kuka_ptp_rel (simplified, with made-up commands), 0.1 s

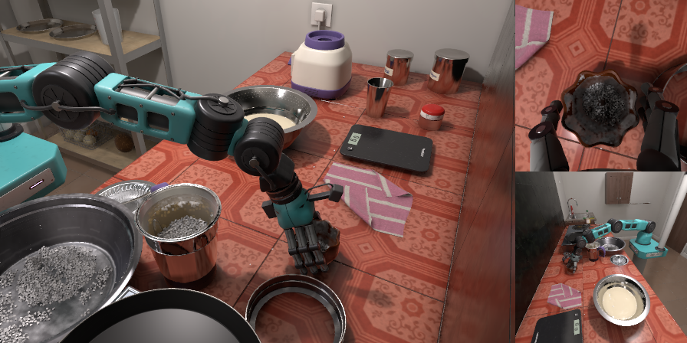R joints -17 75 36 -1 42 90, 765 230 41, 42 14 -90, 30 -95 0, 105, tips 0 -61 121, 19 59 123, 0 59 123, -19 59 123. Camera 913 -242 571, -39 70 -60, 88 48 -2

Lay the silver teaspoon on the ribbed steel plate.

PTP_REL {A1 0.09, A2 -0.46, A3 0.11, A4 -0.06, A5 0.35, A6 -0.04}
GRIP(104.7)
